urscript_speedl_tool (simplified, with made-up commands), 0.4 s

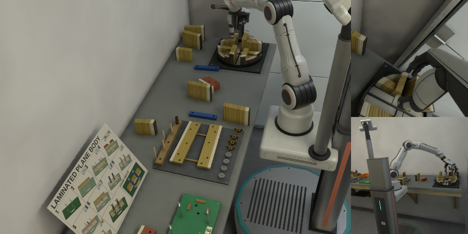R 232 1168 1962, -1 100 0, 33 0 94, 79, tips 21 17 176, 33 117 178, 9 116 178, -14 57 94, -30 55 84. Base. Camera 2164, -6 68 73, 100 9 0

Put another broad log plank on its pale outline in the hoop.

speedl(in_tool([0.195, -0.117, 0.000, 0.00, 0.09, 0.03]), a=5)
rq_move(169)
set_thumb([0.000, 0.029, 0.000])
set_index([0.000, -0.040, 0.000])
set_middle([0.000, -0.040, 0.000])
set_ring([0.000, 0.000, 0.000])
set_little([0.000, 0.000, 0.000])
set_base([0.000, 0.000, 0.000])
